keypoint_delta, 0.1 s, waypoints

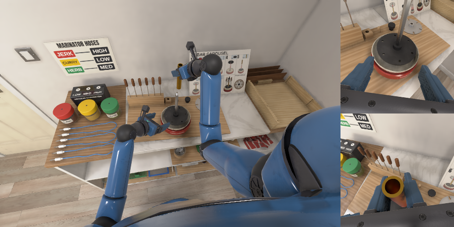R 33 461 578, -48 62 62, 79 0 61, 28. L -51 634 416, 52 56 65, 78 0 -63, 85. Base. Camera 1709, 0 81 59, 100 0 0

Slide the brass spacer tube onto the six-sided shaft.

R491479468511502508496502494 L501499499499501502497501500 B500500500
